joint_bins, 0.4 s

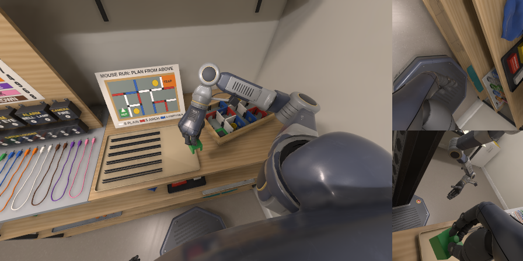R joints 52 79 -77 101 118 -94 -72, 355 -146 1041, 0 0 -100, -57 83 0, 7, tips 15 34 124, 24 57 125, 7 56 125, -10 41 61, -22 40 55. L joints 2 -24 61 66 53 -98 -2, 98 251 686, 6 -99 -14, -40 -15 90, 96, tips 15 12 123, 21 -106 124, 4 -106 125, -13 -107 122, -28 -104 102. Torso joints 612. Base. Head -25 52. Camera 100 -32 1466, 55 -26 -79, -42 -91 0

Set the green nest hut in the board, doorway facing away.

168 132 145 147 120 152 196 0 128 128 128 128 128 128 128 128 128 128 128 128 128 128 128 128 128 128 128 128 128 128 255 128 128 128 128 128 128 128 128 128 128 128 128 128 128 128 128 128 128 128 128 128
